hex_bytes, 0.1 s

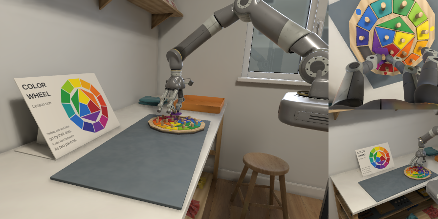R 73 252 1124, 4 99 -9, -62 -5 -78, 8, tips 0 -16 176, 30 106 170, 0 16 178, -30 105 171. Camera 341, 1 23 97, 100 -4 0

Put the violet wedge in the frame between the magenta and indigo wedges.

7F7737811800802799FFF800800800800800800800800800800800800
